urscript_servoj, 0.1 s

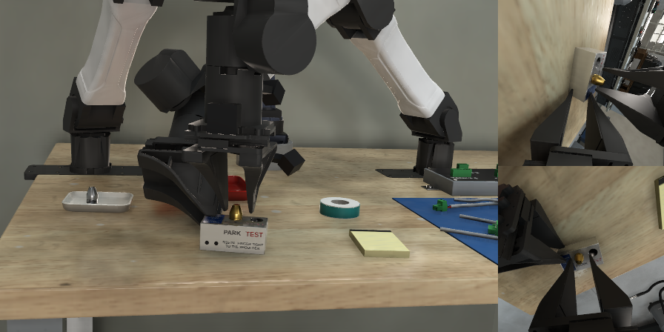R joints 20 41 66 72 90 42, 441 -126 50, 2 1 -100, 37 93 2, 26. L joints 66 49 80 6 131 -58, 417 -151 26, 82 -22 -53, 51 -16 85, 25. Camera 1105 -252 226, -96 20 -20, 19 98 5
servoj([0.3573, 0.7081, 1.1443, 1.2625, 1.5700, 0.7413]) # right
rq_move(166) # right
servoj([1.1473, 0.8632, 1.3931, 0.1016, 2.2870, -1.0129]) # left
rq_move(170) # left

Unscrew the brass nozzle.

servoj([0.3313, 0.6383, 1.2580, 1.2184, 1.5691, 1.1471]) # right
rq_move(173) # left
